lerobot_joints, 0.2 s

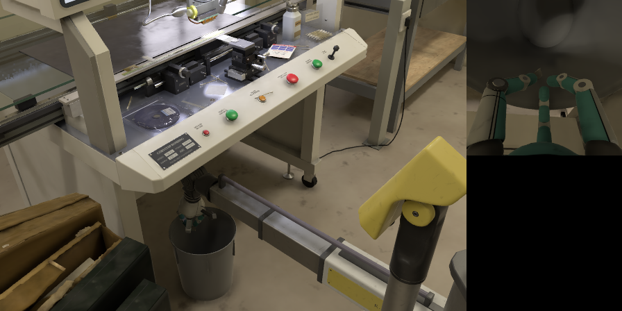R joints -43 191 189 2 -79 -70, 684 591 256, 12 15 -98, -39 92 9, 16, tips 0 -22 144, 12 7 143, -11 6 143. Torso joints 18. Camera -555 480 1432, 82 -4 -58, -6 -100 -3
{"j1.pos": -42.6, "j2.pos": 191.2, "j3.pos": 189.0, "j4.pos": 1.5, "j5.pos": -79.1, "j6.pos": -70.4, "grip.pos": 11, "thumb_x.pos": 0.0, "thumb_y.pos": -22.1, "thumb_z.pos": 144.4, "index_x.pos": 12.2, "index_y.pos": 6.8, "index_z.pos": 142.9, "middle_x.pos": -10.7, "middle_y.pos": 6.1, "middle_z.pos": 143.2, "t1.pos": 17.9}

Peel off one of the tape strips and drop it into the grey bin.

{"j1.pos": -42.7, "j2.pos": 200.0, "j3.pos": 197.9, "j4.pos": 1.4, "j5.pos": -81.4, "j6.pos": -70.2, "grip.pos": 1, "thumb_x.pos": 0.0, "thumb_y.pos": -3.8, "thumb_z.pos": 135.0, "index_x.pos": -9.2, "index_y.pos": -5.4, "index_z.pos": 127.6, "middle_x.pos": 11.3, "middle_y.pos": -6.7, "middle_z.pos": 126.8, "t1.pos": 17.9}
